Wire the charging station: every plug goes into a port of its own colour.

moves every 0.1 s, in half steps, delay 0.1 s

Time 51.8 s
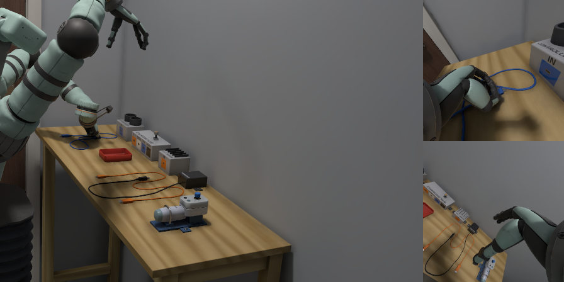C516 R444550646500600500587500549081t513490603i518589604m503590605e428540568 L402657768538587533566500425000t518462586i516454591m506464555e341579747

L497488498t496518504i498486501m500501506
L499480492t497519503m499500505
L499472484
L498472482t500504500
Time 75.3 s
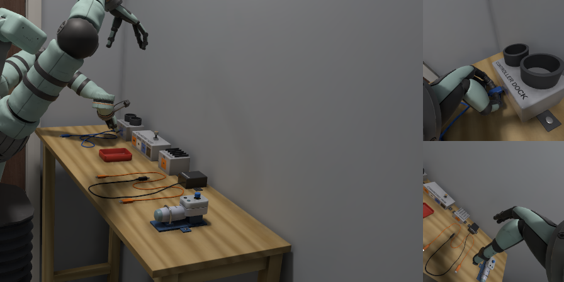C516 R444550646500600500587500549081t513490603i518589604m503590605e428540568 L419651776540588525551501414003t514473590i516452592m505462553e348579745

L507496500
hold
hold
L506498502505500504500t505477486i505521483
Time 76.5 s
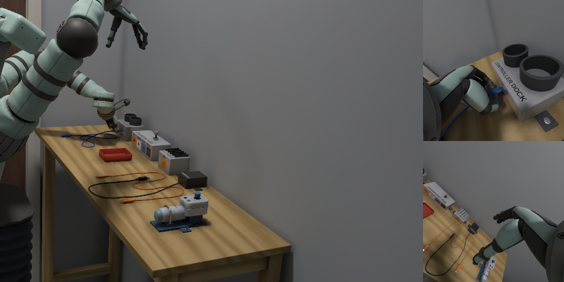C516 R444550646500600500587500549081t513490603i518589604m503590605e428540568 L420651777542588522551497414003t513472590i515451592m505462553e348580745

L507496500506502505500
L506494499505502504500
hold
hold
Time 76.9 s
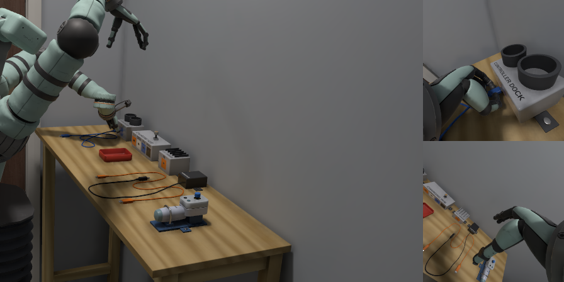C516 R444550646500600500587500549081t513490603i518589604m503590605e428540568 L420651777540589524551501414003t513472590i515451592m505462553e349579745

hold
L507496500
L509496501
L512496501
L515496503
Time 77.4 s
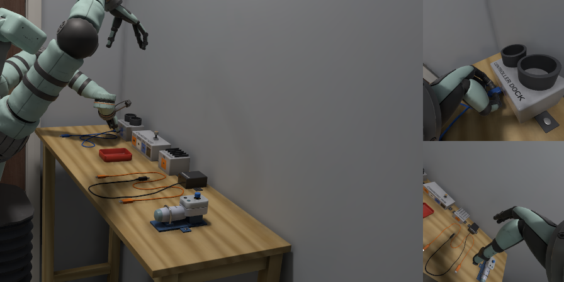C516 R444550646500600500587500549081t513490603i518589604m503590605e428540568 L420651777539589524551501414003t513472590i515451593m505462553e349579745

L515498503
L513496502
L512494501
Lt508477485
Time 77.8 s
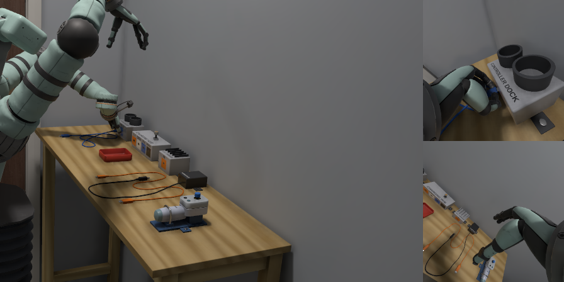C516 R444550646500600500587500549081t513490603i518589604m503590605e428540568 L422652778539589524551501414001t512471589i515452592m505462553e350580745

L510492503
hold
Lt507477484
hold
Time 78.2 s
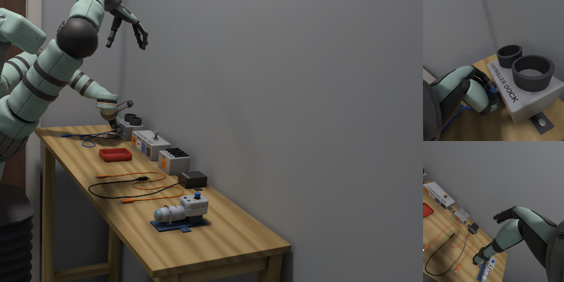C516 R444550646500600500587500549081t513490603i518589604m503590605e428540568 L422652778539589524551501414001t511471589i515452592m505462553e351580744

hold
L504494498t504488494i503514492
L498496496t501500500i500501500
L498496496t500501500i500499500
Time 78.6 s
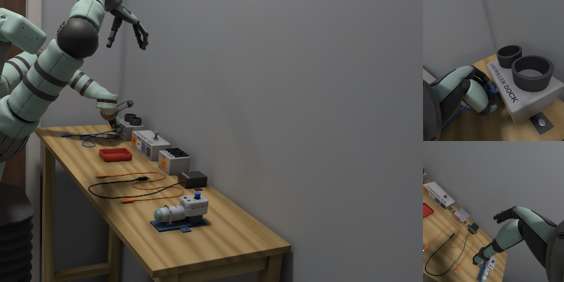C516 R444550646500600500587500549081t513490603i518589604m503590605e428540568 L422652778540589524551501414001t510471589i515452592m505462553e351580745

L496496495t500502500i500499500
L489496492501500498500t500502500i500499499
L479496488502500497500t501503500i500498499
L473496483501502496500t501508502i499492499m500501503
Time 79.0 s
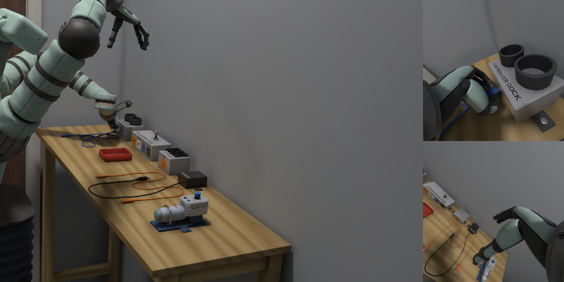C516 R445550646500600500587500549081t513490603i518589604m503590605e428540568 L420652777541588525551501414005t510473590i515449592m505462553e349580745

L471496482501502496500t502506500i499493499m500500505
L479496488501502496500t503502500i500496499m500500505
L492496494m500500505
L497498498i500501500m500500504
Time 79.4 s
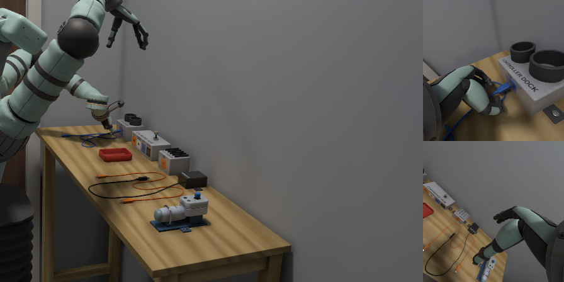C516 R444550646500600500587500549081t513490603i518589604m503590605e428539568 L416651774544586525549500413014t513479590i514443591m505463558e343579746

Lm500500503
Lm500500502
hold
hold
L498500496t501496500i501505500
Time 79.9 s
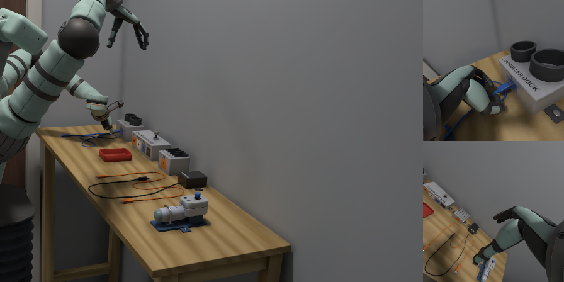C516 R444550646500600500587500549081t513490603i518589604m503590605e428539568 L415652774544587524549500413012t514478590i514443591m505463562e343579746

L498504496
L498502496i501505500
Lt500498500i500505500
Lt500498500i500505500
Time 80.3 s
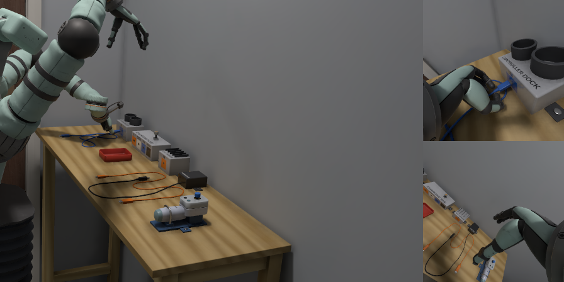C516 R444550646500600500587500549081t513490603i518589604m503590605e428540568 L415653774544587524549500413006t515475590i515448591m505463562e343579746

Lt500498500i500505500
Lt500498500i501505500
Lt500497500i501505500
L502492501t500496501i501504500
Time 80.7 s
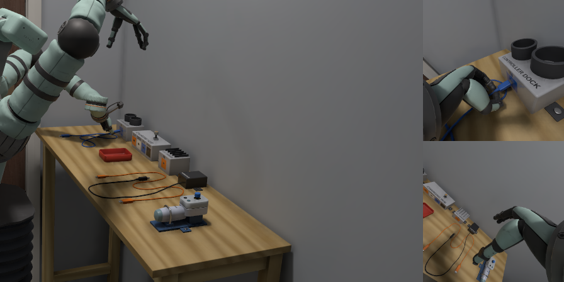C516 R444550646500600500587500549081t513490603i518589604m503590605e428539568 L415653774544587524549500413001t515472590i516453592m505463562e343579746

L504488501t500496500
L507490500t500501500i500501500
L510494503t500498498i500504497
L514496505t501495497i501506496m500500497
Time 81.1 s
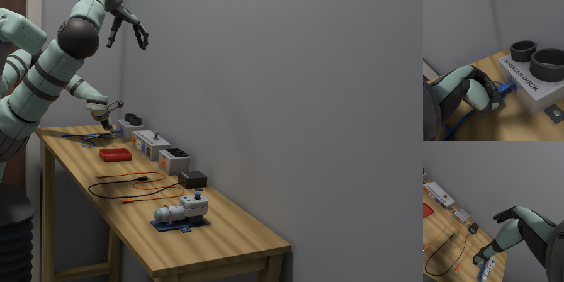C516 R444550646500600500587500549081t513490603i518589604m503590605e428540568 L415652774543587525550500413000t514470591i516456592m505463562e343579746

L515496503t501492496i501508495
L516496504
Li500508496m500500497
hold
